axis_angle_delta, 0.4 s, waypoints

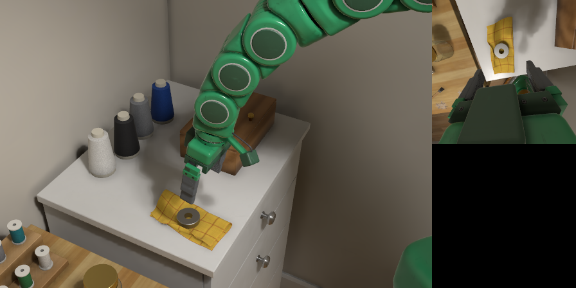R 368 525 126, 13 12 -98, 68 -73 0, 94. Camera -383 748 842, 74 -25 -62, -30 -95 2

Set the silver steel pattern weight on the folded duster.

position: 0.0 0.0 0.2; rotation: -0.04 0.23 0.97 0.5
